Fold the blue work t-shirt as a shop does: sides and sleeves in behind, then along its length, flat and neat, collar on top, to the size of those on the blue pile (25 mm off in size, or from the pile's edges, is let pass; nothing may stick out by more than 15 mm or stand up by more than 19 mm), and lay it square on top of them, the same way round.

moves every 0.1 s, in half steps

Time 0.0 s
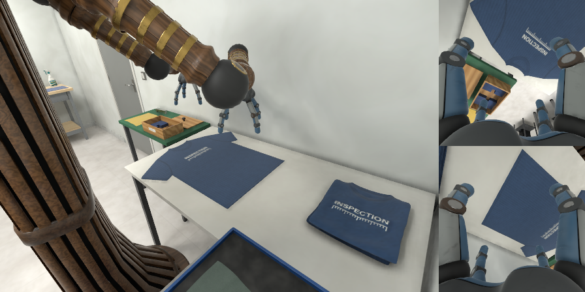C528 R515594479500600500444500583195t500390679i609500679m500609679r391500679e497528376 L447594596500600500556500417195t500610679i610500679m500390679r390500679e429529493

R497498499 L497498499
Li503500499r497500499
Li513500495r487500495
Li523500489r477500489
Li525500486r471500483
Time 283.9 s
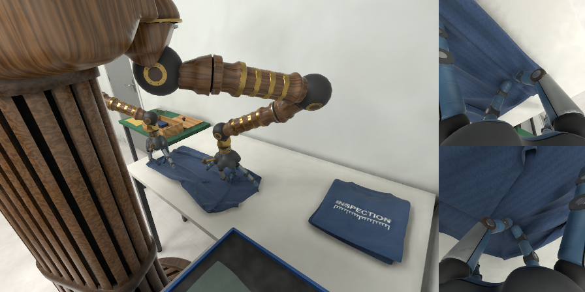C528 R499669478508599512557486581002t500489679i646500657m500511679r354500657e564548414 L396669532500600500429500429009t500515679i646500657m500487679r354500657e303551535

Rt500505500m500494500 Lt500495500m500506499
Rt500505500m500494502 Lt500495500m500505500
Rt500506500m500493501 Lt500494500m500505500
Rt500507500m500493499 Lt500494500m500506502
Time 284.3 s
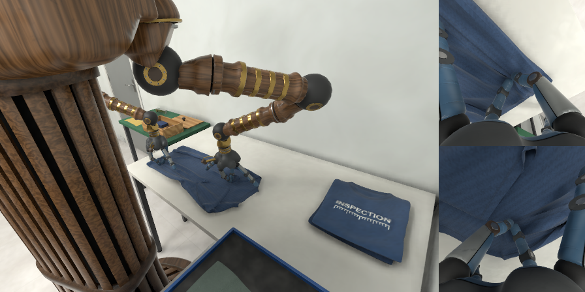C528 R499669478508599512557486581000t500492681i646500657m500508682r354500657e564548414 L396669532500600500429500429001t500512680i646500657m500491679r354500657e303551535

Rt500511494i498500502m500483492r502500502 Lt500493499m500507501
Rt500520486i494500505m500469481r506500505 Lt500494497m500510498
Rt500527479i493500506m500457470r508500506 Lt500484491i495500504m500522488r505500504
Rt500527481i492500506r508500506 Lt500475484i493500506m500535477r507500506
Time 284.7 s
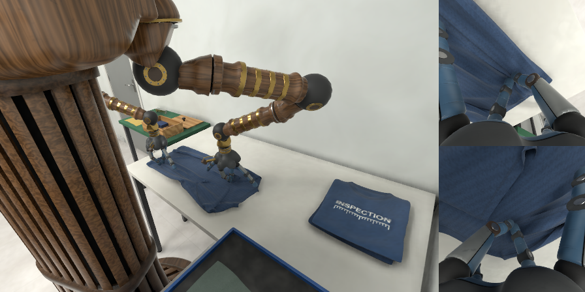C528 R499669478508599512557486581000t500493680i641500661m500506682r359500661e564548414 L396669532500600500429500429000t500511681i646500658m500493682r355500658e303551535

Ri492500506m500459471r508500506 Lt500470480i492500506m500541471r508500506
Ri492500506r508500505 Li492500506r508500506
Ri492500505r508500505 Li492500506r508500506
Ri492500505r508500505 Li492500505r508500505
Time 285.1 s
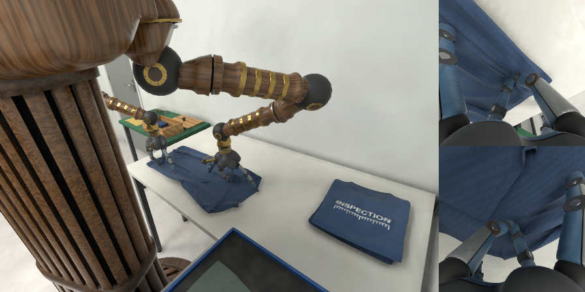C528 R499669478508599512557486581000t500493680i631500669m500506682r370500669e564548414 L396669532500600500429500429000t500511681i635500666m500494682r365500666e303551535

Ri492500505r508500505 Li492500505r508500505
Ri492500505r507500504 Li492500505r508500505
Ri491500505r507500504 Li492500505r508500505
Rr507500504 Li492500505r508500505
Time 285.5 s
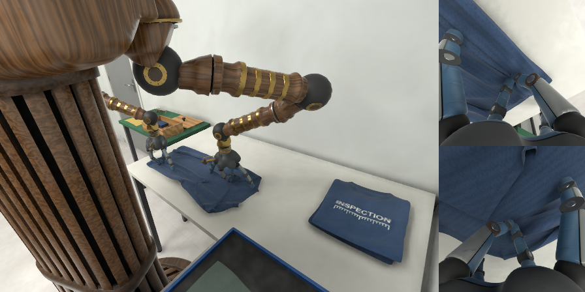C528 R499669478508599512557486581000t500493680i621500675m500506682r378500673e564548414 L396669532500600500429500429000t500511681i625500672m500494682r375500672e303551535

Rr506500503 Li491500504r509500504
Ri497500501r506500503 Li492500504r508500504
Ri497500501
Ri497500501
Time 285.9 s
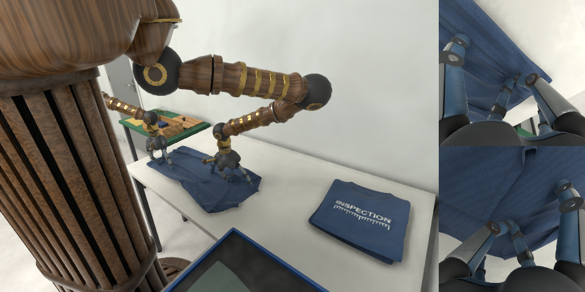C528 R499669478508599512557486581000t500493680i616500677m500506682r384500677e564548414 L396669532500600500429500429000t500511681i616500677m500494682r384500677e303551535

hold
hold
R498490501494500502500t500524483i501500500m500462473r498500499 Li499500500
R499482503492500506500t500508493i511500494m500478485r488500494
R500486504493500505500t500494497i523500486m500505497r483500491
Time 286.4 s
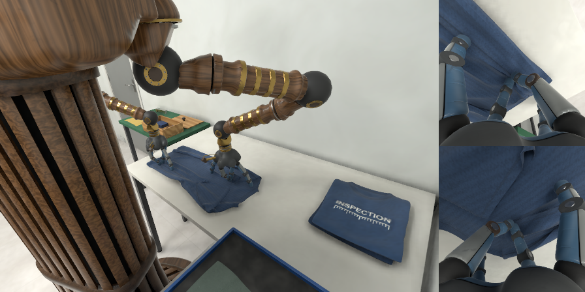C528 R499668478507599509557489581000t500493680i617500677m500506682r384500677e564545415 L396669532500600500429500429000t500511681i615500677m500494682r384500677e303551535

Rt500491497i522500486m500511495r477500486
Rt500487500i517500489m500518499
Ri511500492m500515500r485500489
Ri507500494
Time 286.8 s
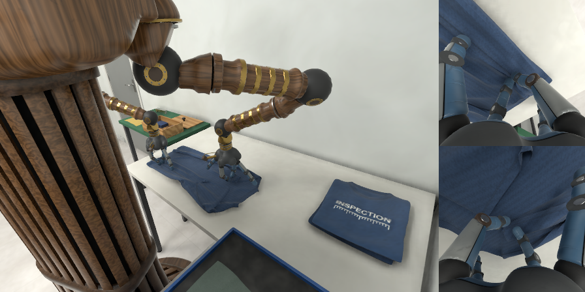C528 R499667478505600507557491581019t500480679i643500661m500519678r359500662e565544416 L396669532500600500429500429000t500511681i615500677m500494682r384500677e303551535

hold
hold
Ri504500496
Ri505500496
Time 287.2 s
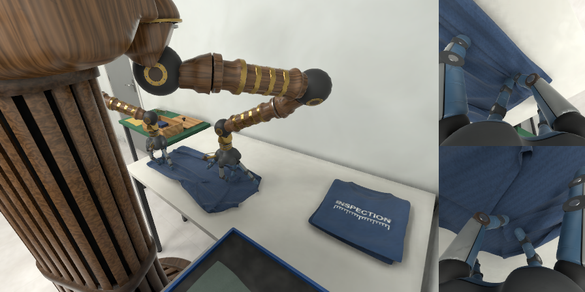C528 R499667478505600507557491581025t500478679i642500661m500522679r354500658e565544416 L396669532500600500429500429000t500511681i615500677m500494682r384500677e303551535

hold
hold
R499504498498500501500i501500499e498496512
R499510498
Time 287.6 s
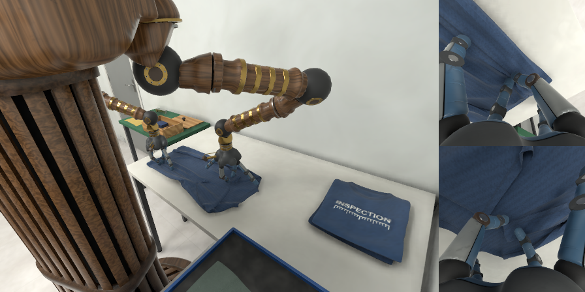C528 R499667478505600506557492582025t500478679i647500657m500522679r354500658e564544417 L396669532500600500429500429000t500511681i615500677m500494682r384500677e303551535

R498512501497500503500
R497512499497500503500
hold
R499502498
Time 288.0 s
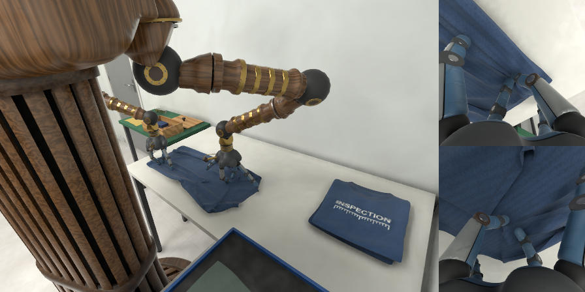C528 R499670478503600505557494582024t500478679i647500657m500522678r354500658e564545417 L396669532500600500429500429000t500511681i615500677m500494682r384500677e303551535

Rt500499500m500501501
hold
Rt500503500m500499501
Rt500505500m500496500
Rm500495500
Rt500505500m500495500
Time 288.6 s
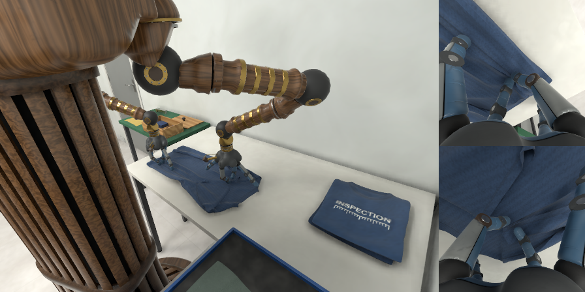C528 R499670478503600505557494582017t500482679i647500657m500519679r354500658e564545417 L396669532500600500429500429000t500511681i615500677m500494682r384500677e303551535

Rt500505500m500495500
Rt500505500m500495500
Rt500505500m500495500
Rt500505500m500495500
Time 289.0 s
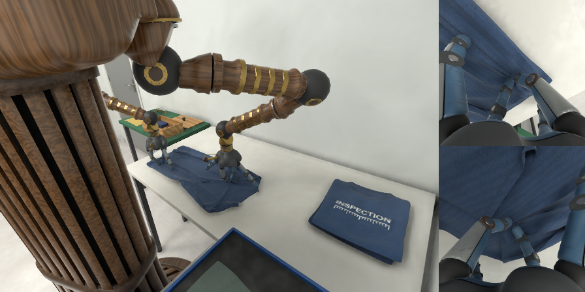C528 R499670478503600505557494582007t500487679i647500657m500514679r354500658e564545417 L396669532500600500429500429000t500511681i615500677m500494682r384500677e303551535

Rt500505500m500495500
Rt500506500m500494500
Rt500506499m500494499
Rt500507500m500499499
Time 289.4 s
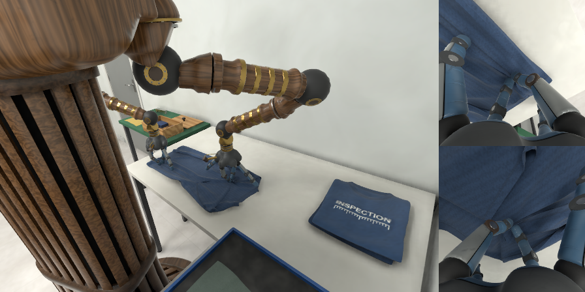C528 R499669478503600505557494582001t500491681i647500657m500511681r354500658e564545417 L396669532500600500429500429000t500511681i615500677m500494682r384500677e303551535

Rt500512493i497500503m500484491r502500502
Rt500521486i493500506m500471481r505500505
Rt500527480i493500506m500461472r507500506
Rt500527481i492500506r508500507
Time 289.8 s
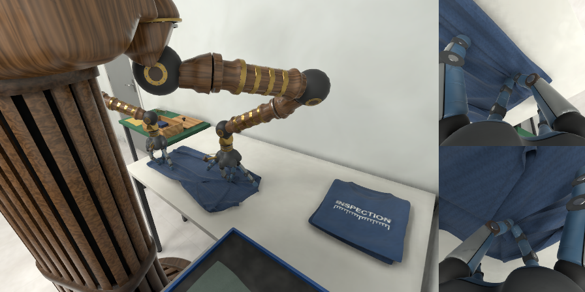C528 R499669478503600505557494582000t500492681i641500662m500511680r358500661e564545417 L396669532500600500429500429000t500511681i615500677m500494682r384500677e303551535

Ri492500506r508500506
Ri492500506r508500506
Ri492500505r507500505
Ri492500505r503500502
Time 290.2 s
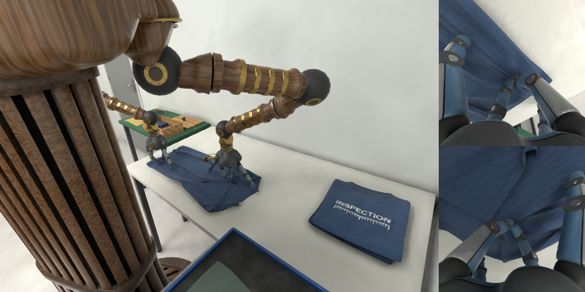C528 R499669479503600505557494582000t500492681i632500668m500510680r370500671e564545417 L396669532500600500429500429000t500511681i615500677m500494682r384500677e303551535

Ri492500505
Ri492500505
Ri492500505
Ri494500503
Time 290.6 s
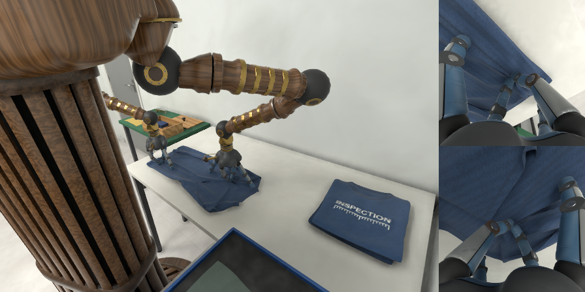C528 R499669479503600505557494582000t500492681i623500674m500510680r374500673e564545417 L396669532500600500429500429000t500511681i615500677m500494682r384500677e303551535

hold
hold
R499500498i498500501 L497498499
Ri497500501 L499494498
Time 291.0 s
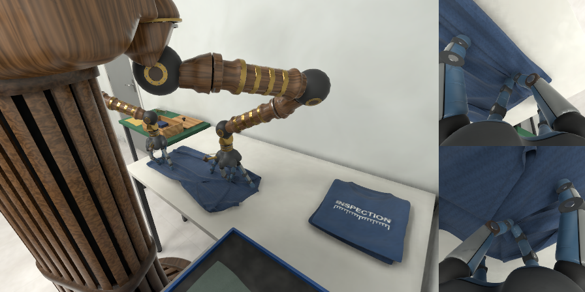C528 R499669478503600505557494582000t500492681i619500676m500510680r374500673e564545417 L396669532500600500429500429000t500511681i615500677m500494682r384500677e303551535

R499496498 L499490498
R499490498 L500488500
R499482498i499500500 L501486502
R497472499 L501486502
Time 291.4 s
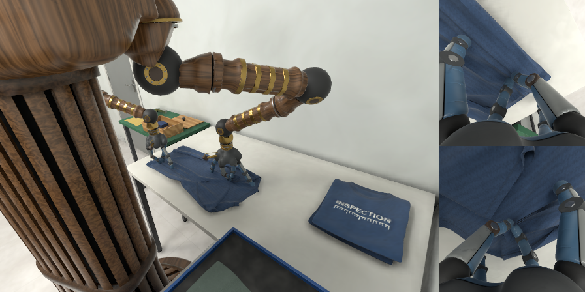C528 R499667479503600505557494582000t500492681i616500677m500510680r374500673e565544417 L396666533500600500429500429000t500511681i615500677m500494682r384500677e303550536

R497464499 L501486502
R500458500e504466509 L503488501
R499456503 L503490503
R501454502498500501500 L503492503
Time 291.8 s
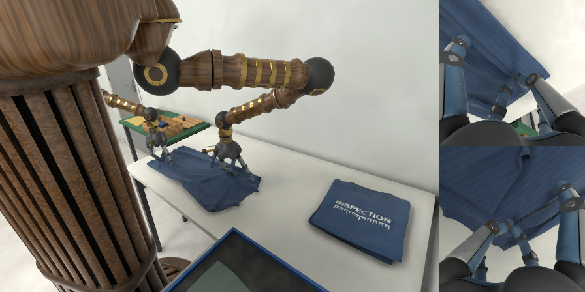C528 R499658479503600505557494582000t500492681i615500677m500510680r374500673e566537417 L397664533500600500430500429000t500511681i615500677m500494682r384500677e303548536

R505450507496500502500 L504492505
R510448513496502502500 L505494507
R516446522496502502500 L508496508
R522444526496502502500e503448507 L508496510
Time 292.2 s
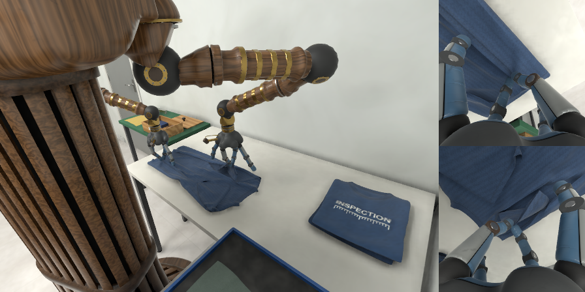C528 R502646483502600502558497581000t500492681i615500677m500510680r374500673e567528417 L399663535500600500430500429000t500511681i615500677m500494682r384500677e304548537

R526448530497504503500e499452509 L509496511
R526456532497504503500e499462509 L511496511
R529466533498504501500e498474510 L511496511
R533474536e498484510 L509498511
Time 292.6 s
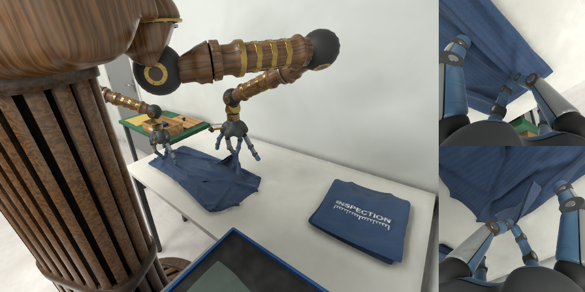C528 R507638489501600501561499580000t500492681i615500677m500510680r374500673e567519418 L401662538500600500429500429000t500511681i615500677m500494682r384500677e307548538

R534478540501504497500e498484512 L509498511
R539480547503506497500e497488514 L511498511
R544484549503506497500e497492514 L508498510
R544488549503504497500e495496519 L506500508
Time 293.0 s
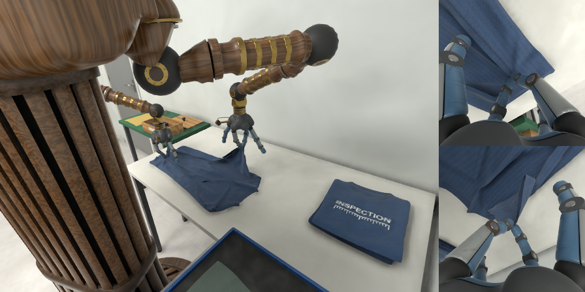C528 R518634500502600502564497577000t500492681i615500677m500510680r374500673e566516420 L404662541500600500429500429000t500511681i615500677m500494682r384500677e309548538

R543490547505504496500e496498517 L506504508
R541494546505506496500e496506517 L508506508
R540502544504506498500e495514519 L505506507
R537512541504504498500e495516524 L504508505e512502504
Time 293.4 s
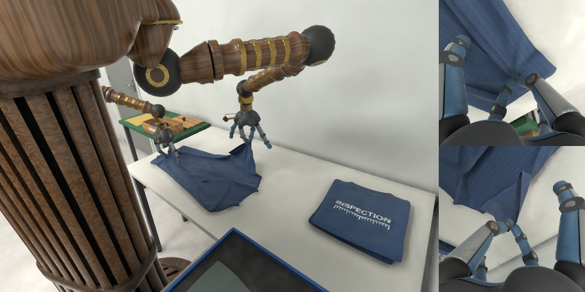C528 R528634511504600504567495574000t500492681i615500677m500510680r374500673e566516423 L406664542500600500430500429000t500511681i615500677m500494682r384500677e311549539

R537520541503504497500 L505508507
R536528539503504497500 L504508505
R533538538504504498500 L503508503
R533544538504504498500 L503508503
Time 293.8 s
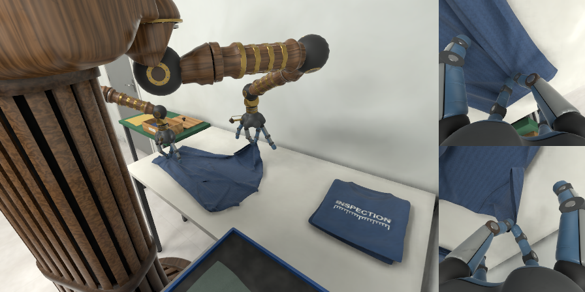C528 R535640519505600505568493573000t500492681i615500677m500510680r374500673e564522428 L407665544500600500430500429000t500511681i615500677m500494682r384500677e313549539

R533552536503504497500e487542536 L502508504
R530552531503504497500e487538531 L502506504
R516532517
R504508505
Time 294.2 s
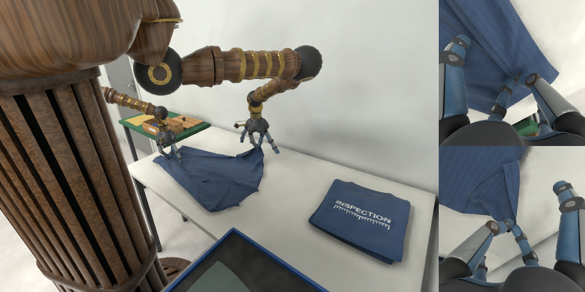C528 R541650526506600506570492571000t500492681i615500677m500510680r374500673e563529433 L408667545500600500429500429000t500511681i615500677m500494682r384500677e314550539

L497498497
hold
hold
hold
R496500500
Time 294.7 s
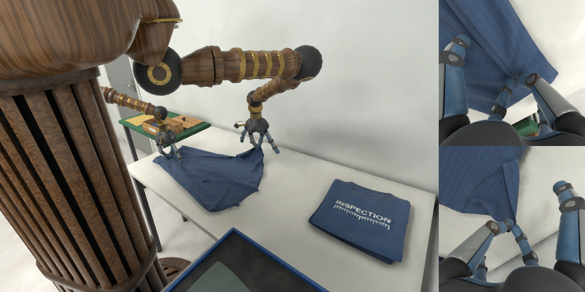C528 R541650525506600506570491571000t500492681i615500677m500510680r374500673e563529433 L408667544500600500429500429000t500511681i615500677m500494682r384500677e314550539

R496498500
hold
hold
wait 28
Lt500473482i502500499m500538474r499500499
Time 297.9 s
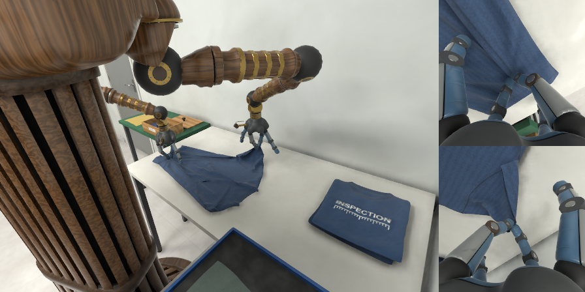C528 R541650526506600506570491571000t500492681i615500677m500510680r373500673e563529433 L408667544500600500429500429000t500511681i615500677m500494682r384500677e314550539

Lt500485489i512500494m500518488r489500494
Lt500503496i523500487m500496495r480500488
Lt500513499i522500487m500482498r474500483
Lt500515500i516500489m500479499r480500487
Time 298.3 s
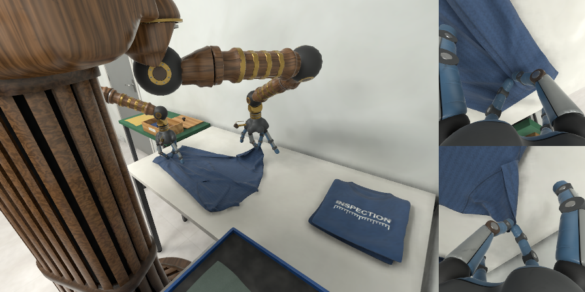C528 R541650526506600506570491571000t500492681i615500677m500510680r373500673e563529433 L408667544500600500429500429011t500518679i637500665m500487678r363500664e314550539

Lt500512500i512500491m500481499r487500490
Lt500503500m500493500
Lr498500498
hold
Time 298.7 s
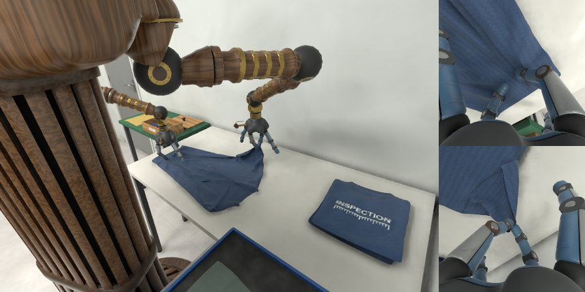C528 R541650526506600506570491571000t500492681i615500677m500510680r373500673e563529433 L408667544500600500429500429030t500524679i646500658m500475679r354500657e314550539

Lt500499500m500502500
hold
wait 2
R501500502 L499482498t500501500m500499500
R504504505 L499464498
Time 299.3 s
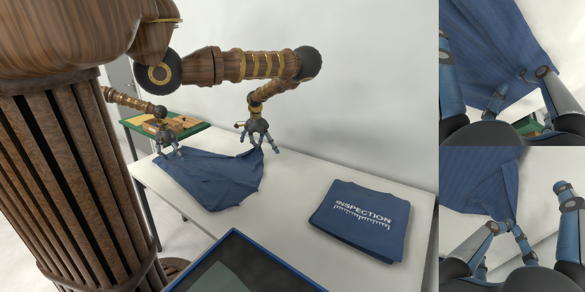C528 R542651526506600506570491571000t500492681i615500677m500510680r373500673e562530433 L408664544500600500429500429029t500524679i646500658m500476679r354500657e314550539

R505506507502500499500 L499456498
R508506508 L500454496e499472507
R508506510501502497500 L504456494
R509508511503502497500 L510460487498502501500
